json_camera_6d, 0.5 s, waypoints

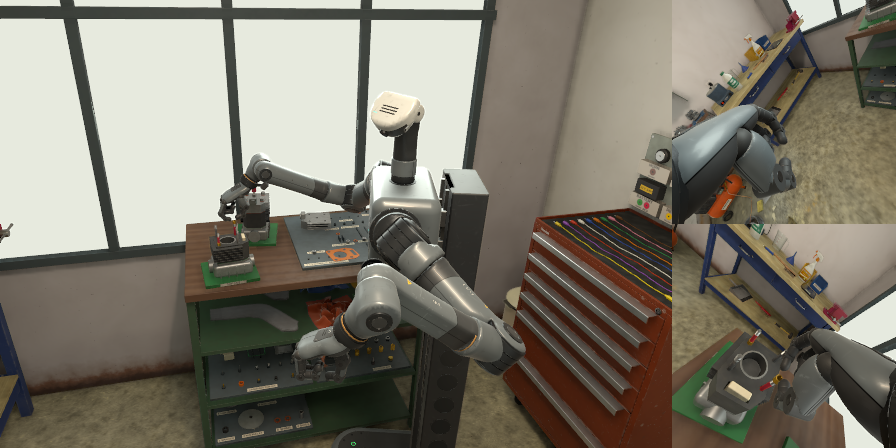R -366 -15 1800, -6 89 44, -95 8 -30, 4, tips 17 32 108, 25 61 109, 6 44 74, -13 41 65. L -31 291 955, -2 90 43, 97 12 -22, 10, tips 18 -28 107, 26 -65 109, 6 -44 75, -13 -40 67. Camera 957, 2 -90 -43
{"right": {"position": [-0.366, -0.015, 1.800], "rotation": [0.305, 0.439, -0.845, -0.950, 0.083, -0.300], "gripper": 0.004, "thumb": [0.017, 0.032, 0.108], "index": [0.025, 0.061, 0.109], "middle": [0.006, 0.044, 0.074], "ring": [-0.013, 0.041, 0.065]}, "left": {"position": [-0.031, 0.291, 0.955], "rotation": [0.254, -0.412, 0.875, 0.967, 0.124, -0.222], "gripper": 0.010, "thumb": [0.018, -0.028, 0.107], "index": [0.026, -0.065, 0.109], "middle": [0.006, -0.044, 0.075], "ring": [-0.013, -0.040, 0.067]}}

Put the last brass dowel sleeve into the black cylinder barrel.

{"right": {"position": [-0.366, -0.015, 1.800], "rotation": [0.305, 0.438, -0.845, -0.950, 0.084, -0.300], "gripper": 0.000, "thumb": [0.017, 0.038, 0.108], "index": [0.024, 0.052, 0.109], "middle": [0.006, 0.043, 0.075], "ring": [-0.013, 0.041, 0.067]}, "left": {"position": [-0.031, 0.291, 0.955], "rotation": [0.253, -0.412, 0.876, 0.967, 0.124, -0.221], "gripper": 0.010, "thumb": [0.018, -0.028, 0.108], "index": [0.025, -0.065, 0.109], "middle": [0.006, -0.044, 0.074], "ring": [-0.013, -0.040, 0.067]}}
